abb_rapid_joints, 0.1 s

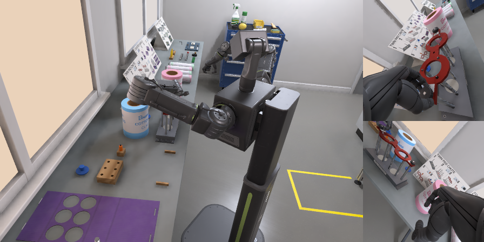R joints -30 109 19 78 139 -57 -56, 502 -481 1046, 0 0 -100, 77 64 0, 20, tips 14 16 91, 14 61 91, 5 36 62, -9 33 56, -18 33 50. L joints 113 28 -116 121 60 -56 83, 469 11 994, 0 0 -100, -92 39 0, 21, tips 14 -22 104, 20 -55 105, 4 -55 104, -8 -34 51, -17 -34 46. Torso joints 719. Base. Camera -306 982 1735, 48 -69 -55, -80 -60 5
T_ROB_R: MoveAbsJ [-30.0,108.9,18.6,78.4,139.3,-57.2,-56.5], vmax, fine, tool0;
T_ROB_R: g_MoveTo 19.9;
T_ROB_R: Set_thumb [13.8,16.4,90.5];
T_ROB_R: Set_index [13.9,61.4,91.3];
T_ROB_R: Set_middle [5.4,36.5,62.3];
T_ROB_R: Set_ring [-8.6,33.4,55.6];
T_ROB_R: Set_little [-18.2,32.9,49.8];
T_ROB_L: MoveAbsJ [112.6,28.1,-115.7,121.1,60.1,-56.4,82.8], vmax, fine, tool0;
T_ROB_L: g_MoveTo 20.9;
T_ROB_L: Set_thumb [14.1,-21.5,104.1];
T_ROB_L: Set_index [20.0,-55.2,104.8];
T_ROB_L: Set_middle [3.5,-54.8,104.5];
T_ROB_L: Set_ring [-8.3,-34.0,51.2];
T_ROB_L: Set_little [-17.4,-33.6,46.4];
Set_torso [719.1];
Set_base [0.0,0.0,0.0];

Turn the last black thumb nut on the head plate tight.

T_ROB_R: MoveAbsJ [-30.1,108.9,18.7,78.3,139.3,-57.2,-56.6], vmax, fine, tool0;
T_ROB_R: g_MoveTo 20.4;
T_ROB_R: Set_thumb [13.4,15.7,90.4];
T_ROB_R: Set_index [13.5,61.5,91.0];
T_ROB_R: Set_middle [5.4,36.5,61.8];
T_ROB_R: Set_ring [-8.7,34.0,54.8];
T_ROB_R: Set_little [-18.0,32.9,49.8];
T_ROB_L: MoveAbsJ [113.7,31.9,-118.4,117.6,71.1,-39.3,51.3], vmax, fine, tool0;
T_ROB_L: g_MoveTo 5.7;
T_ROB_L: Set_thumb [16.1,-53.8,90.3];
T_ROB_L: Set_index [17.9,-39.9,99.6];
T_ROB_L: Set_middle [4.0,-40.2,98.2];
T_ROB_L: Set_ring [-8.3,-33.9,49.8];
T_ROB_L: Set_little [-17.4,-33.5,44.6];
Set_base [-0.1,0.1,0.0];
